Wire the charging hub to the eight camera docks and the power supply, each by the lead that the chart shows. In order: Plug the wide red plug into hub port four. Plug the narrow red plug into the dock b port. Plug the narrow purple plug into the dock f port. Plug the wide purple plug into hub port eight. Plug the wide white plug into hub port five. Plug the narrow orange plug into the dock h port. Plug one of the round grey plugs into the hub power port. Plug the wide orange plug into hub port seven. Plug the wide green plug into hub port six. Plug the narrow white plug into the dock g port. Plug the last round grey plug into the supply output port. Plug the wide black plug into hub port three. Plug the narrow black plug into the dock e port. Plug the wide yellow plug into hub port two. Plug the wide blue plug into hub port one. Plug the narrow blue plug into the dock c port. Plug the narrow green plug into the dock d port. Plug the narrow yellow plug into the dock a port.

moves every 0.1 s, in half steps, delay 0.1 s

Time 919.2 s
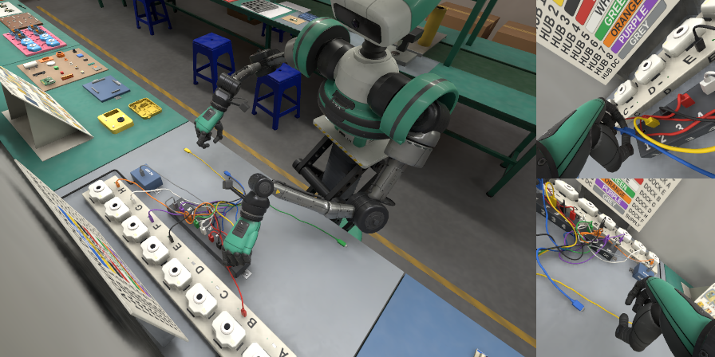C548 R456672446500600500428500431007t518531607i518563608m506543574r490540566l478539560e499641542 L487680341511597480559509580000t517464607i519445609m507456563r490458556l478458551e577663373

hold
hold
hold
L504502499
L505506497500500502500
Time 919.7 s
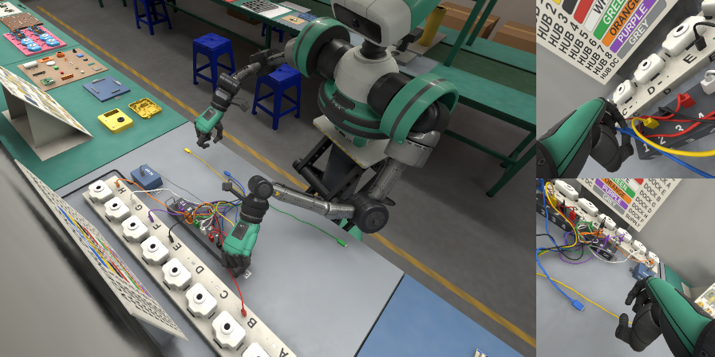C548 R456672446500600500428500431007t518531607i518563608m506543574r490540566l478539560e499641542 L487681341511597480559510580000t517464607i519445609m507456563r490458556l478458551e577664373

L502508500
L495506505
L490504510
L485500513
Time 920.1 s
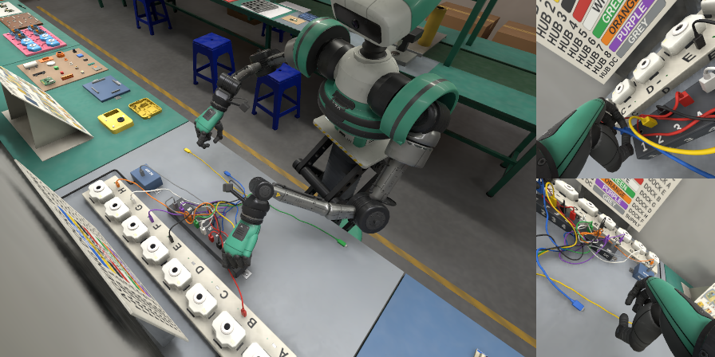C548 R456672446500600500428500431007t518531607i518563608m506543574r490540566l478539560e499641542 L486683342510597480559510580000t517464607i519445609m507456563r490458556l478458551e578664373

L487500512
L492498507
L500498500
L505498497
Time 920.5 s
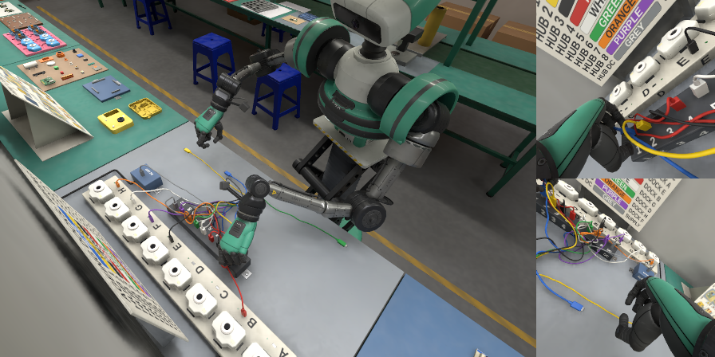C548 R456672446500600500428500431007t518531607i518563608m506543574r490540566l478539560e499641542 L484683343510597480559510580000t517464607i519445609m507456563r490458556l478458551e576664374

L505498497
hold
hold
L500500498498500500500
L500502498
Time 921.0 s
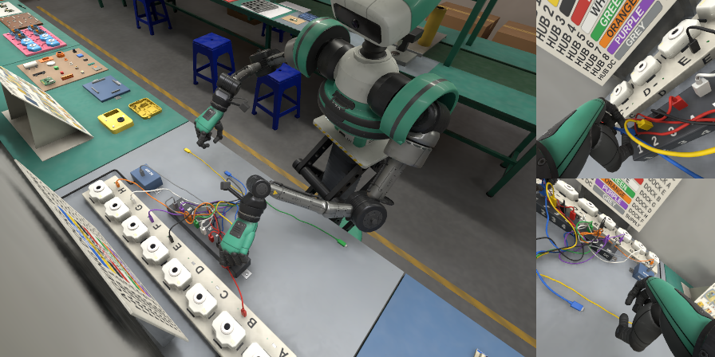C548 R456672446500600500428500431007t518531607i518563608m506543574r490540566l478539560e499641542 L485682343510597480559510580000t517464607i519445609m507456563r490458556l478458551e577664374

L500506498498496498500
L500510500500494498500
L500512500500492500500e494498499
L500512500500494500500e500498492
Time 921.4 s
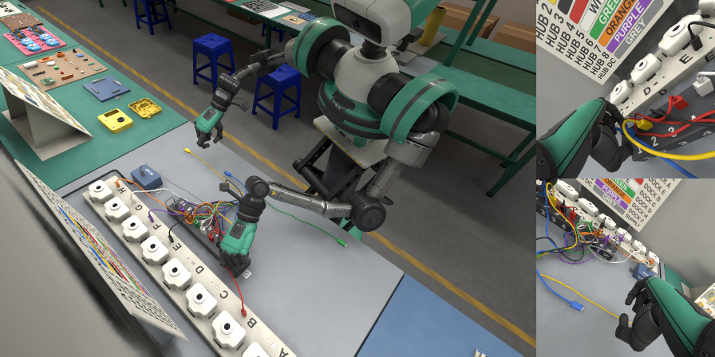C548 R456672446500600500428500431007t518531607i518563608m506543574r490540566l478539560e499641542 L485683343512597479558511581000t517464607i519445609m507456563r490458556l478458551e576664374

L500514500500508500500e513500486
L500516498500522500500
L502516498500514498500
L502514498500498498500
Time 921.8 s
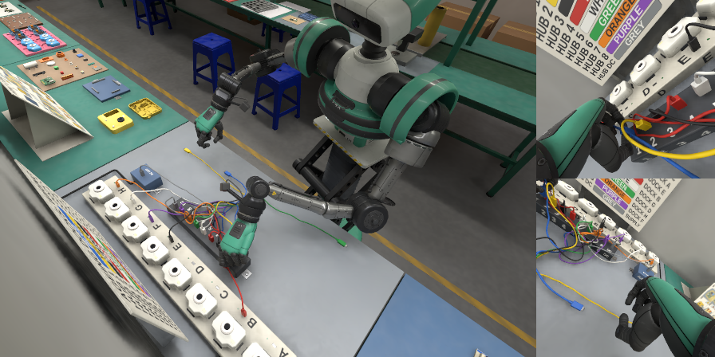C548 R456671446500600500428500431007t518531607i518563608m506543574r490540566l478539560e499641542 L485684343509597478563512577000t516464606i519444609m507456563r490458556l478458551e578664372

hold
L500510498500496500500
hold
hold
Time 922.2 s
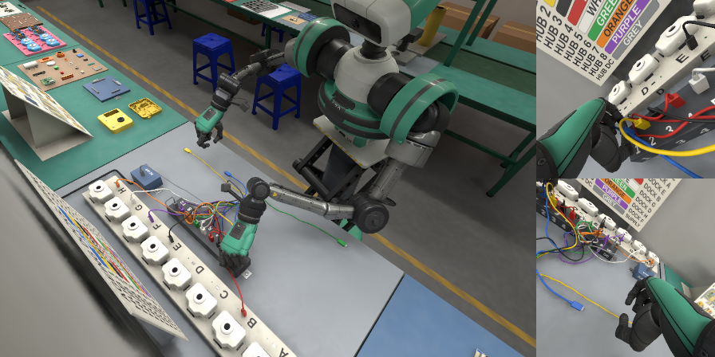C548 R456672446500600500428500431007t518531607i518563608m506543574r490540566l478539560e499641542 L485684343510597478560512579000t516464606i519445609m507456563r490458556l478458551e578664372

hold
L500516498502502500500
L502522498503502505500
L502528498
